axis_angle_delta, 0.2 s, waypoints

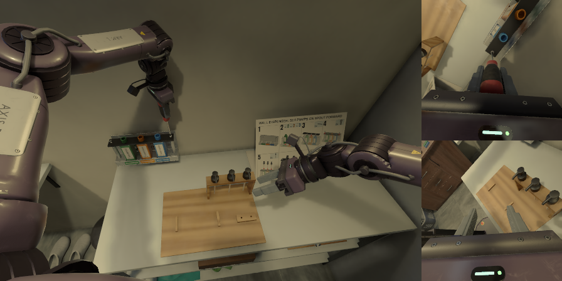R 448 -37 308, -16 73 -67, 91 -16 -38, 56. L 641 351 345, 7 3 -100, 58 81 7, 29. Base. Head 16 47. Camera 134 22 810, 65 19 -73, 28 -96 0

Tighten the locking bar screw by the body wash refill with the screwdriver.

right position: 0.0 0.0 0.0; rotation: 0.72 -0.43 0.55 0.1
left position: 0.0 0.1 -0.2; rotation: 0.07 0.02 -1.00 27.1; gripper: 0.0
base: 0.0 0.0 0.0
